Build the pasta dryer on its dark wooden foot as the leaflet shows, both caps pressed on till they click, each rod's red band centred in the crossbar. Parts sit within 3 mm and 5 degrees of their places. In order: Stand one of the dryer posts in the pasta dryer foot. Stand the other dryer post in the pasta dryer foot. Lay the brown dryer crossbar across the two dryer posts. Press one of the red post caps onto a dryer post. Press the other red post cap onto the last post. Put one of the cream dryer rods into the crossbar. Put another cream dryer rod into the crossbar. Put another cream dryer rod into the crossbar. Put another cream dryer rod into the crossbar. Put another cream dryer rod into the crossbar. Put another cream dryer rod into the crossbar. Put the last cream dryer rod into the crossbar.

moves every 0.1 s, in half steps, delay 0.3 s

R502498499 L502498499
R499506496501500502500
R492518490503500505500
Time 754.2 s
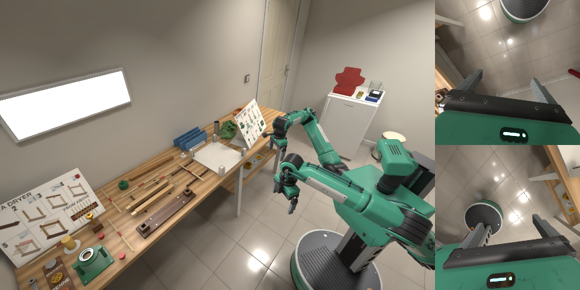C536 R591697494500600501468499595110e653667558 L571686396500600500531500405110e647645342

R481540478504500507500
R469558469506500508500
R463574461506500510500
R460582458506500510500
R458584458506500510500
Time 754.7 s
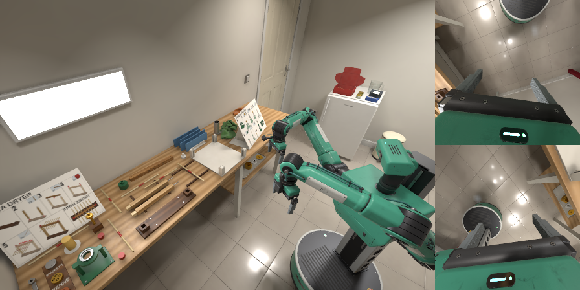C536 R587703491497600503468496595110e652666558 L571686396500600500531500405110e647645342

R456584457506500510500 L504498499
R456584457505500512500
R456586455505500512500
R456584455505500512500
R456584457505498512500
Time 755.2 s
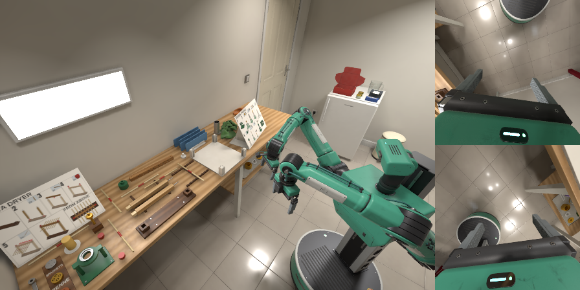C536 R576725481489599509469488594110e641661550 L571686396500600500531500405110e647645342

R456584457507498512500
R456584457507500512500e421504431
R456582457507500512500e418528443
R459576460505500512500e422550460
R469560469506500510500e436548468
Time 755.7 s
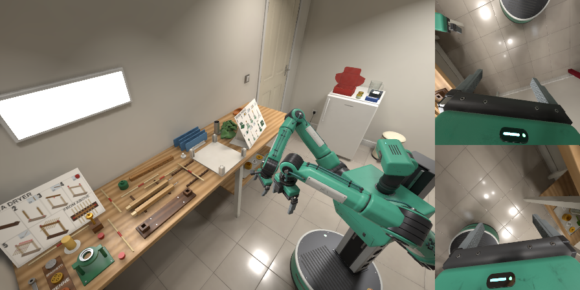C536 R563750469479597516470479593110e620656531 L571686396500600500531500405110e647645342

R477542477504500509500
R489520487
R498506493
R501498498
hold
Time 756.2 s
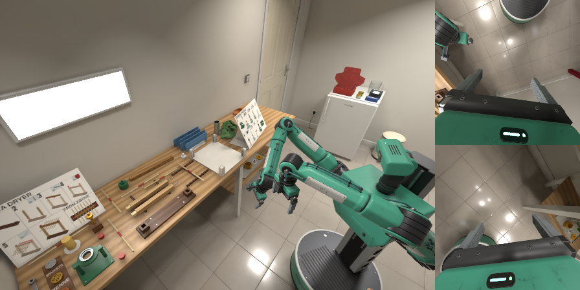C536 R555764462473594520472473592110e607664523 L571686397500600500531500405110e647645342

hold
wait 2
R504496499
hold
R502496499
hold
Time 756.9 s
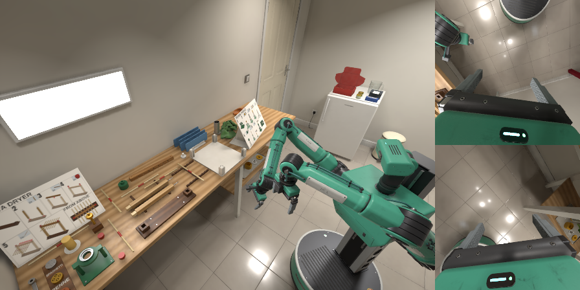C536 R555765461472594519472473592110e606664522 L571686396500600500531500405110e647645342

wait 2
R502492499 L502492499
R502482499e497488497 L502482499e495488503
R502472499e495474497 L504472499e496476501
R504462499e495464495 L505464497e496464499
R504456499e497460497 L505458497e495462503
R502446499e501456498 L502446499e497458505
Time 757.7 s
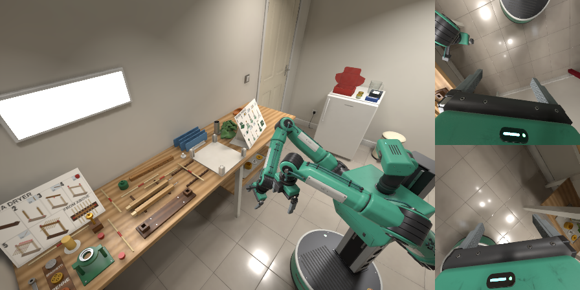C536 R555763461472594519472473592110e606663522 L571684396500600500531500405110e647644342

R502440499e501454498 L502440501e496458507
R502444501e501454498 L504444499e495458505
R502450501e497456497 L504452499e495458503
R502454499e495458495 L503456497e496458501
R502454499e495458495 L502456499e495460503
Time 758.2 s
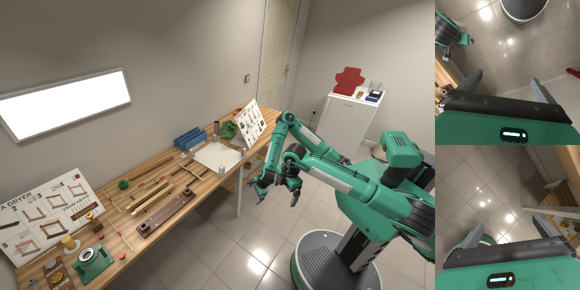C536 R555749461472594519472473592110e607649523 L571671396500600500531500405110e647631342

R502452499e497456497 L502454499e495460503
R502450499e497456497 L504452499e495458503
R502450499e497456497 L504450499e495458503
R502452501e497456497 L505452497e497458503
R502456501e495458497 L503456497e495460503
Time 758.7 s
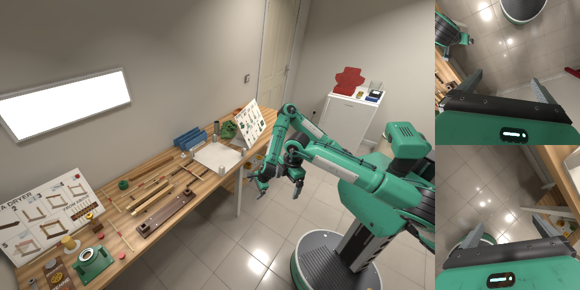C536 R555738461472594519472473592110e607637523 L571659396500600500531500405110e647619342

R502456499e495460495 L502458499e495462503
R502454499e495460497 L502456499e495462503
R502454499e497458497 L504456499e495460503
R502454499e497458497 L504454499e495460503
R502454499e497458495 L504452499e495460503
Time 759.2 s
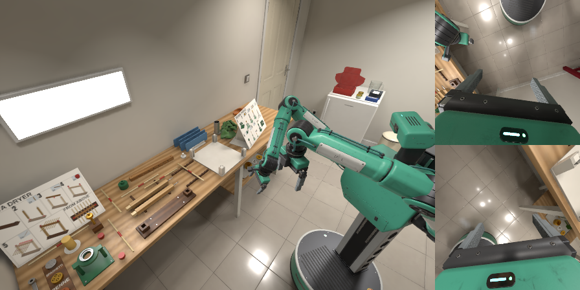C536 R555727461472594519472473592110e607628523 L571648396500600500531500405110e647609342

R502454499e495458497 L503454497e495460503
R502452499e497456497 L503454497e495460503
R502454499e497458497 L504456499e495460503
R504458499e495460495 L504458499e496462501
R504466499e491462494 L504466499e494462498
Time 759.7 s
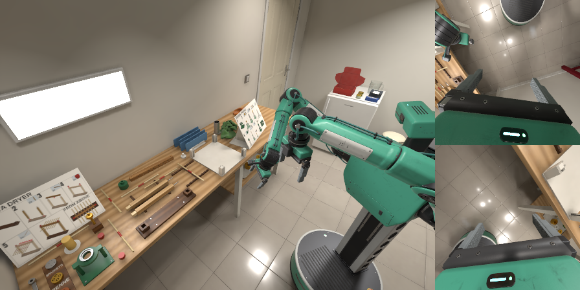C536 R555715461472594519472473592110e607616523 L571637396500600500531500405110e647598342

R502474499e491472494 L503476497e494472498
R502484499 L503486497e495488503
R502494499
hold
hold
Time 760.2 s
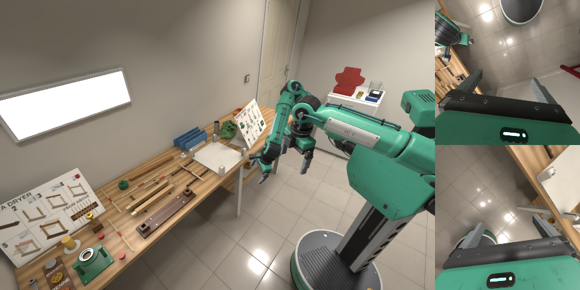C536 R555706461472594519472473592110e606606522 L571628396500600500531500405110e647587341

hold
hold
B501500500
B504500498
B508500496
B513501493
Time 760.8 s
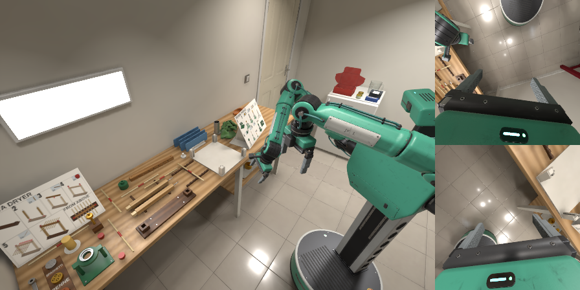C536 R555706461472594519472473592110e606606522 L571627396500600500531500405110e647587342

B517501491
B521501489
B525501487
B529502484
B533502482
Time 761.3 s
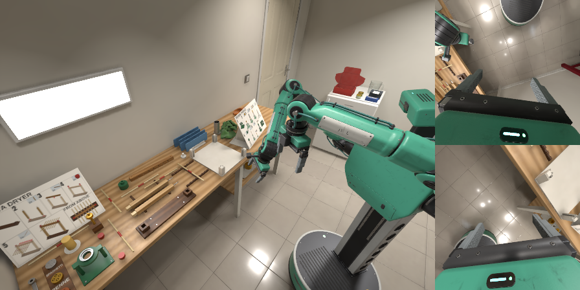C536 R551706463472594520474473593110e603606522 L566627397500600500530500404110e641587341

B537502480
B541502478
B545502476
B547502475
B550502474
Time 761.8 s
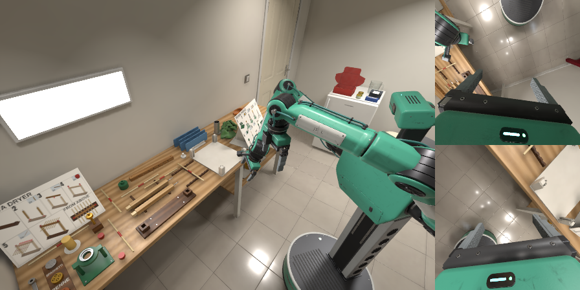C536 R539706466473594521479473594110e595606523 L551627400500600500524500403110e621587340

B553502472
B555502471
B557502470
B559502469
B560502468
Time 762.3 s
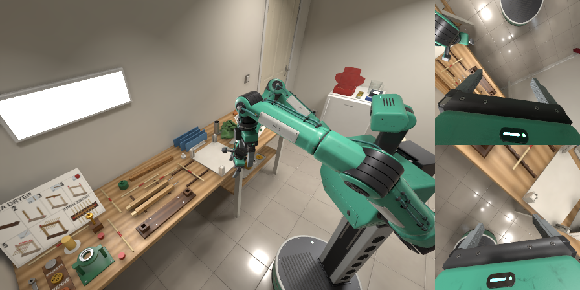C536 R518706475476594524489473596110e578606526 L523627408500600500514500401110e584587341

B562502467
B562502466
B562502467
B564502466
B563502467
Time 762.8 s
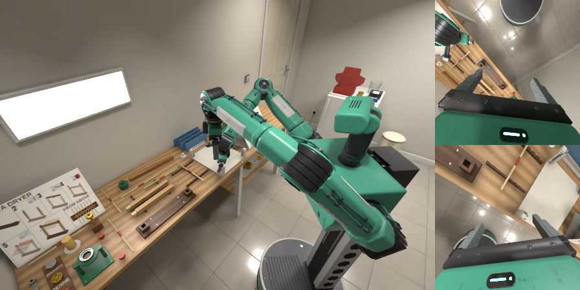C536 R498706486478594526499473596110e565606530 L496627419500600500503500400110e553587345

B562502467
B562502467
B561502467
B559502469
B558502470
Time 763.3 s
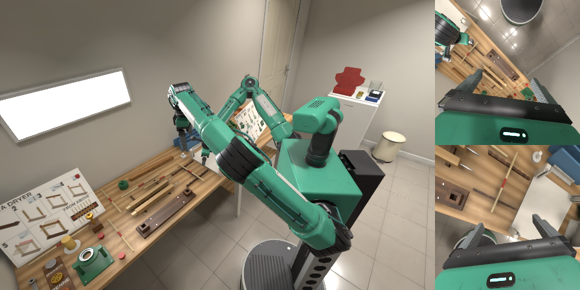C536 R477706501482594529511473596110e548606537 L466627435500600500491500400110e514587355

B555502471
B553502471
B552502472
B548502474
B545502476
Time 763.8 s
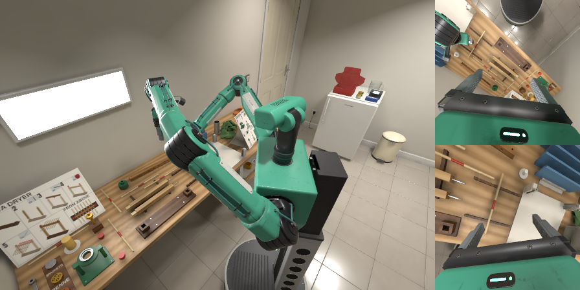C536 R458706518485594531521473594110e534606545 L440627453500600500480500402110e479587368

B542502478
B539502480
B534502482
B531502483
B527501485
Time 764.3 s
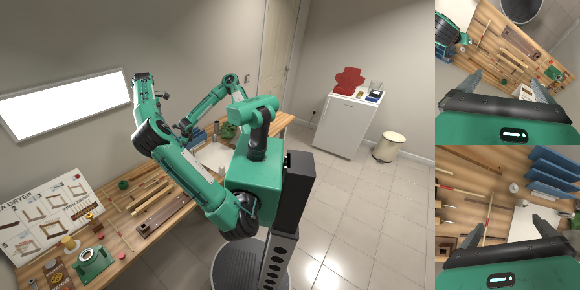C536 R445706533488594532530473591110e522606553 L421627470500600500471500404110e452587382

B523501488
B519501490
B514501492
B510500495
B506500497
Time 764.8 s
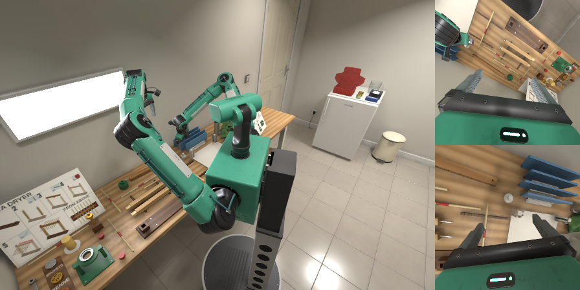C536 R437706543490594532536473589110e515606559 L409627482500600500465500406110e434586393

hold
hold
hold
hold
hold
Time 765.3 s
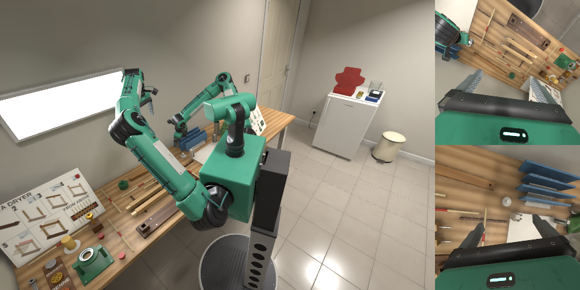C536 R435706546491594533537473589110e514606560 L407627485500600500464500407110e431586395

R501516498 L498516493499496504500
R501536498 L494536490496490507490
R498560499 L490562485493484511500
R496574501 L485584479490480514490e494506498
R498568499 L482600474490476516500e496504501
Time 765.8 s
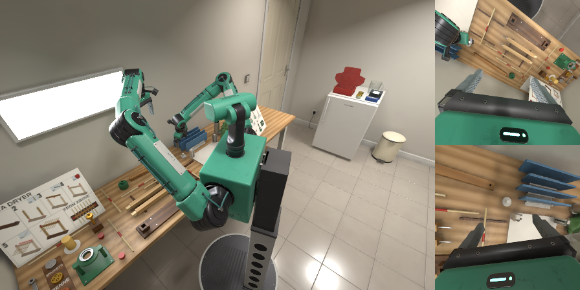C536 R435707546491594533537473589110e513606560 L407628485499600499465499406110e430587394

R501546498 L483602473491472518492e497506505
R501520498 L485604471493472519500e495508509
L486604469493472519491e496512515
L487604470493470517500
R501498496 L487604470495470517492e476532519
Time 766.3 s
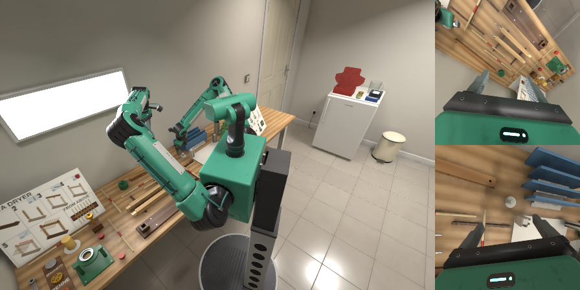C536 R434723546491594533537473589110e505613561 L402650480488599490484488402082e429587393

L488604468497470520500e476534519
L488604466497470518491e476536520
L491604464497470518500e470546519
L495602464499470518492e460556516
L496604462500468516500e452570510
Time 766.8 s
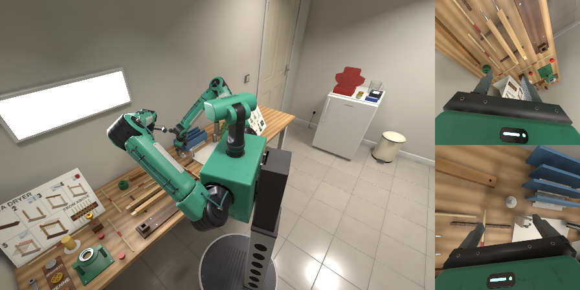C536 R434724546491594533537473589110e504613561 L399678473475595480513483402065e426592397

L496602460500466516500e445582504
L499604458502466515500e446588500
L503602457504468516500e456580501
L508600456504466516500e467570506
L511598458505466514500e467578501
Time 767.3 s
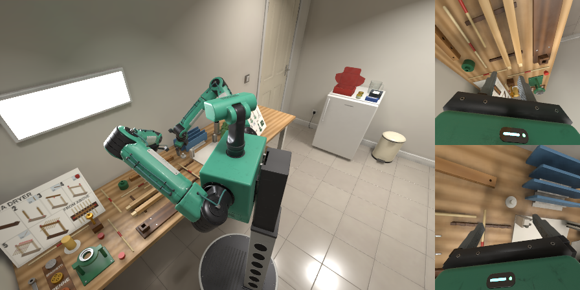C536 R434724546490594533537473589110e504613561 L397706464468590471542486411048e416607400

L512588464505468512500e472574503
L510576472504474509500e475572500
L507554483502482507500e479564494
L505538489502490507500e486548498
L502518494501494504500
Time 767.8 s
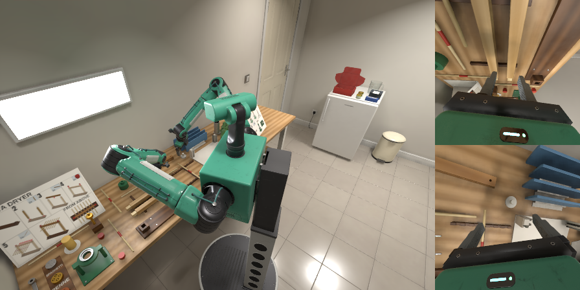C536 R434724546491594532537473589110e504613561 L398732454467588464568496427048e407626400

hold
L501500498
hold
hold
hold
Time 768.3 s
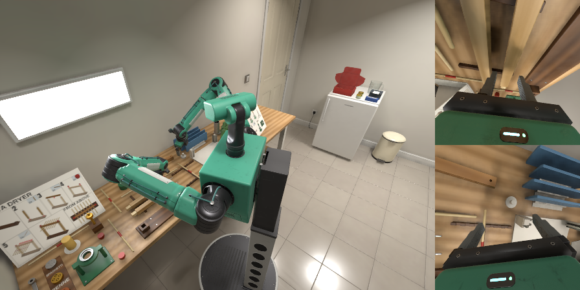C536 R434724546490594533537473589110e504613561 L399741452467587462575500434048e404635400

hold
L502498499
hold
L503496497
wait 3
L508508500e498516501
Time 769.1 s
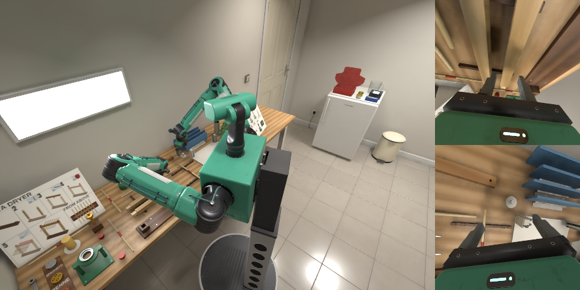C536 R434724546491594533537473589110e504613561 L399741452467587462575500434048e404635400

L512520503502502501500e494532500
L510528503e490546497
L504532499e492546500
L501534496e491550495
L501532496e490554491
L501528496e493544494
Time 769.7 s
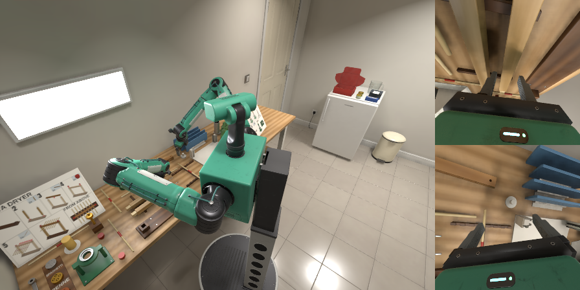C536 R434724546491594533537473589110e504613561 L401745453467587463575500434048e403640399

L501524496
L502514499
R502498499
L501498498
L501498498500500500460
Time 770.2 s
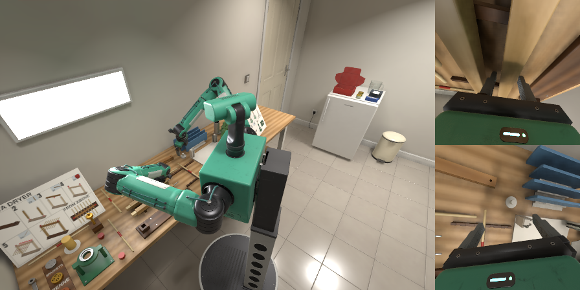C536 R434724546491594533537473589110e504613561 L401753452467587463575500434048e401650398

L501498498500500500460
L501498498500500500460
L501498496500500500490
L501498496500500500490
L501498496500500500490
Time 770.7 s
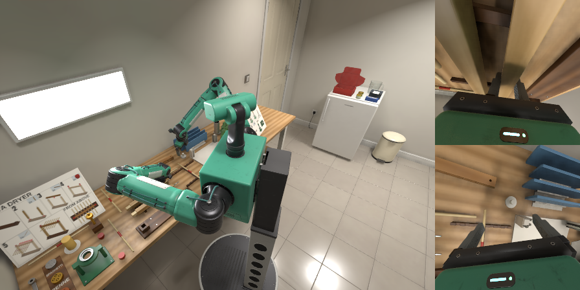C536 R434724546491594533537473589110e504613561 L401753453467587463575500434028e401651398

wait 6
L501498498
hold
hold
L501480498
L501462498
L502442499502500499500
L506428500505500495500
L514418502514500487500e492452459
L526416505520500479500e489454441
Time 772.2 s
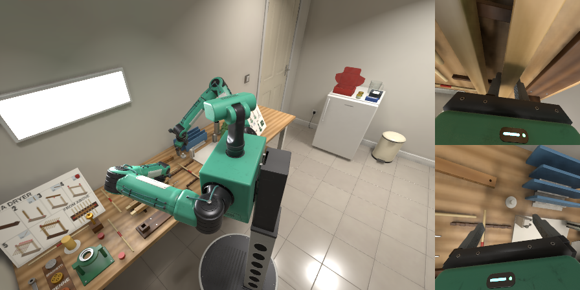C536 R434724546491594533537473589110e504613561 L400748453467587463575500434028e401647396

L535420507526500474500e487468432
L543424509526498472500e489480435
L549430511526498472500e490488437
L553438512526498472500e492498446
L555446513528498472500e492506446
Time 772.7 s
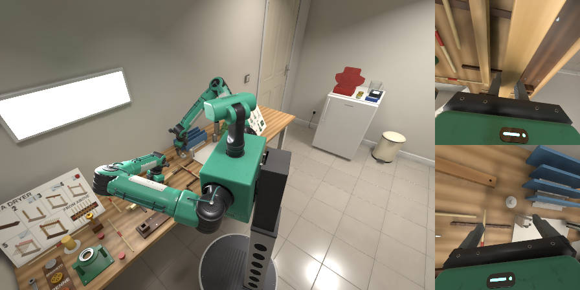C536 R434724546491594533537473589110e504613561 L405730454479595475575499433028e398638385

L556450515528498472500e492510446
L556454515528498472500
L554460515528498472500
L555464513528498472500
L553468512530498475500
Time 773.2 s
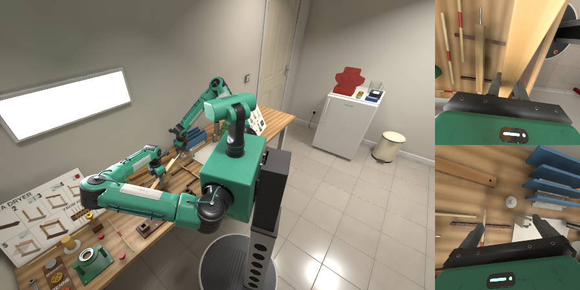C536 R434724546491594532537473589110e505613561 L418714458503600499575497434028e396636369

L553472512530498475500
L550474514530498475500
L550478514530498475500
L548480513531498477500
L546484512531500477500
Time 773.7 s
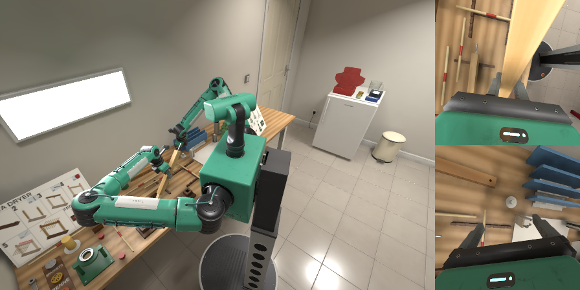C536 R434724546491594533537473589110e505613561 L432705462526594524575496434028e395643358

L545488510531500477500e502550469
L543492509529498479500e503550472
L537494510526498482500
L533498509525500484500
L529502506523500483500
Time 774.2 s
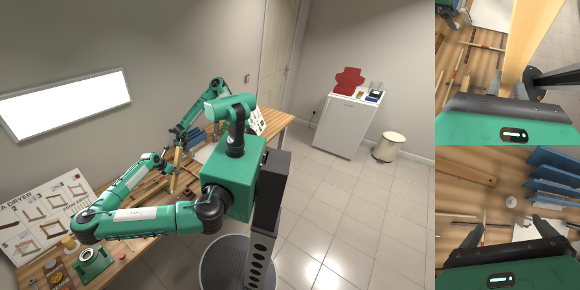C536 R434724546491594533537473589110e505613561 L445701466545574549575498434028e395658348

L528508505521500485500
L524512504518500488500
L516516502514500493500
L512518501510500494500
L509512498
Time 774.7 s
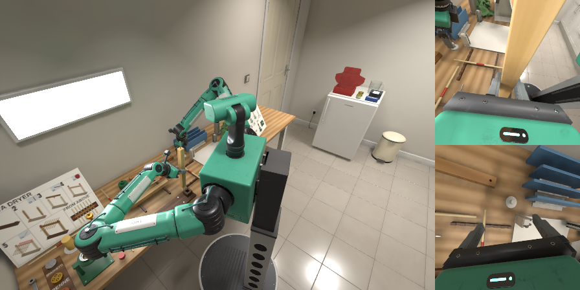C536 R434724546491594533537473589110e505613561 L452702468555555563575500434028e396672343

L505506497
hold
hold
hold
hold
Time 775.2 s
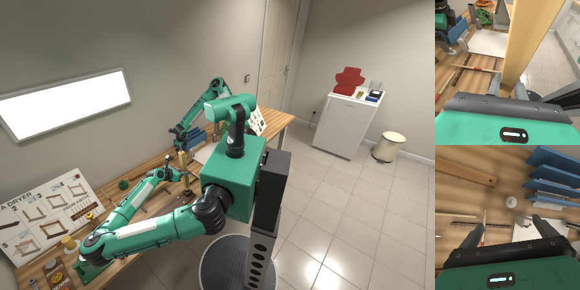C536 R434724546491594533537473589110e505613561 L454705468556550566575501434028e398677342

hold
L502504501
L501510502501500498500
L502512501
L502512499
L502514499
L502518499
L501522498
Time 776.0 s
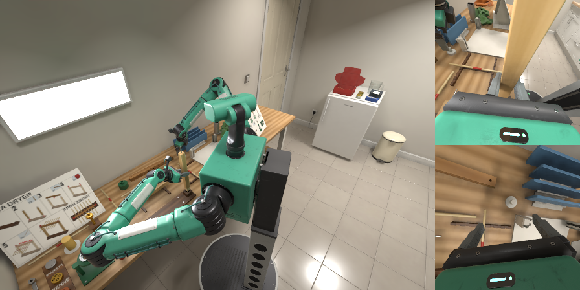C536 R434724546491594533537473589110e505613561 L454707469557549566575500434028e398679343

L502528499
L502528499
L503524497
L503512497
hold
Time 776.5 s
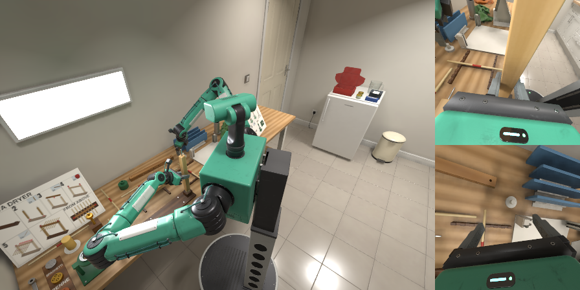C536 R434724546491594533537473589110e505613561 L454713469557550566575500434028e399682343

L502504499
hold
hold
L502502499
L502500499499500502518
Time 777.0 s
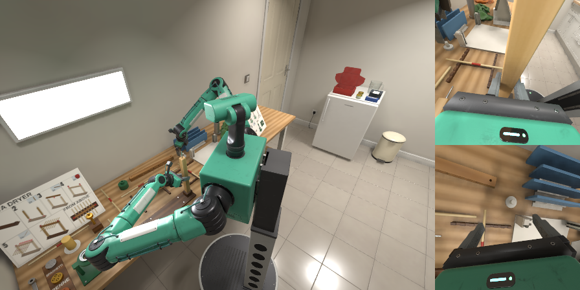C536 R434724546491594533537473589110e505614561 L454716469557549566576501434028e399684342

hold
hold
hold
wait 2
L492488485
L479478471e504484468
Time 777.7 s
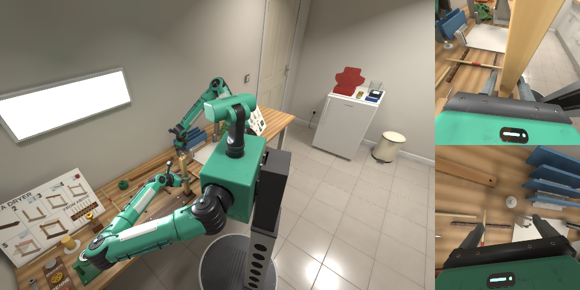C536 R434724546491594533537473589110e505614561 L454716469557550566575501434046e399683342

L465472460495500503500e503470459
L460474458489500510500
L453488469481500518500
L447502482475500524500
L442514491470500525500
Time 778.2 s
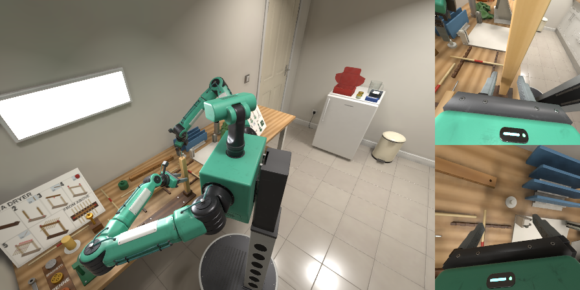C536 R434724546491594533537473589110e504613561 L447711462555554564576501435046e399677335

L439518494470500527500
L439520496468500527500
L436520497469500529500
L434524499469500529500
L436526499470500527500e491456556
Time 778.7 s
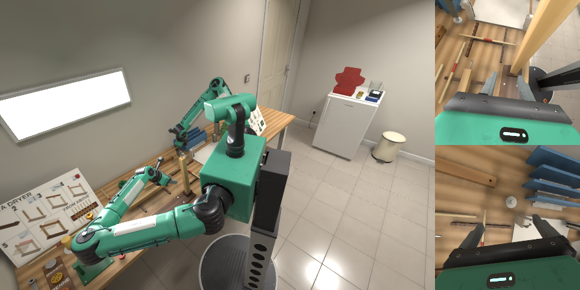C536 R434724546491594533537473589110e505613561 L434714460542576550575501434046e397666339

L436526499468500527500e494454562
L435526501468500527503
L435528503467500529500
L437528504469500529500
L441532503470500527500
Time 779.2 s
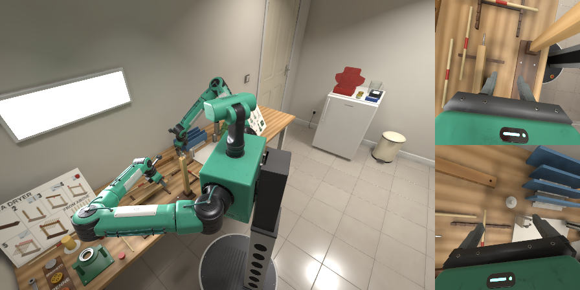C536 R434724546491594533537473589110e504613561 L417721460521594525575501434046e394654353

L441532503470500527500
L445532504470500527500
L451532505470500527500e513490584
L461528506473500524500
L468524504476500520500
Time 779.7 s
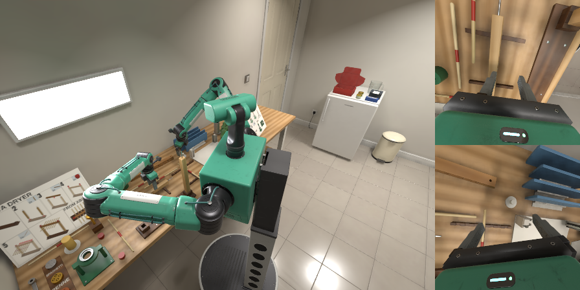C536 R434724546491594533537473589110e505614561 L400730462497600498575501433049e395648371

L477522500479500517500
L482516499483500516500
L488514499486500515500
L490512497487500511500
L495508497487502511500
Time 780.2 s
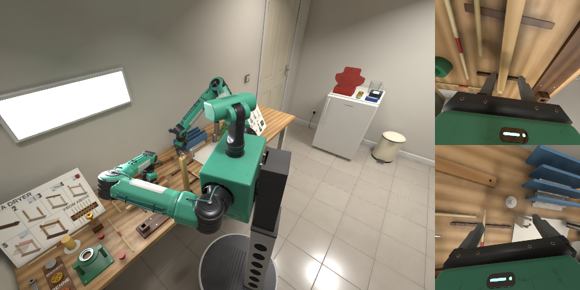C536 R434724546491594533537473589110e505613561 L391737463479595475575499434049e398647389

L497506497489502510500
L499506498492500508500
L499504496494500507500
L501502496495500505500
hold
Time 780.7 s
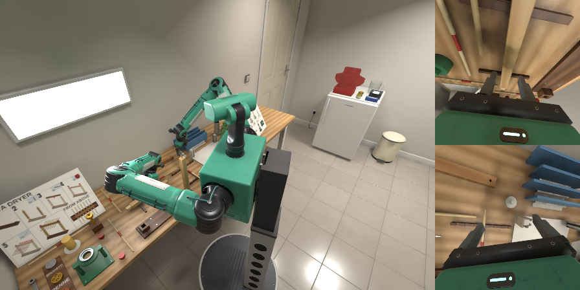C536 R434724546491594533537473589110e505613561 L389740463470589465574499433049e401648397

hold
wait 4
L501510496502500501500
L499522496e501514504
L501532496502498501500e502518507
L501532498
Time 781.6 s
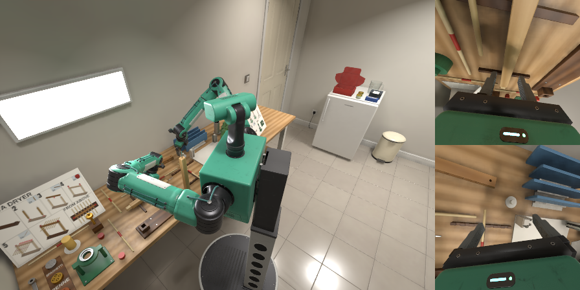C536 R434724546491594533537473589110e504613561 L389740463467587462574499433049e402649400

L502534499
L501532498
L501528498
L501522496
L503514497
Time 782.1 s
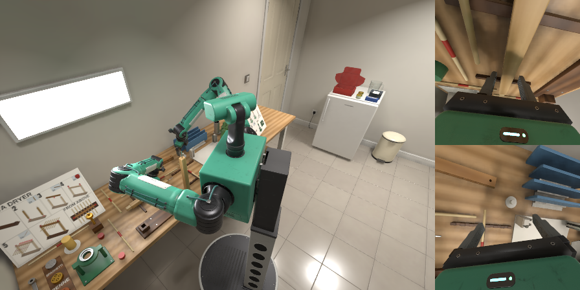C536 R434724546491594533537473589110e504613561 L389748463468587463575500434049e402654401

hold
hold
L501498498500500500460
L501498498500500500460
L501498498500500500460
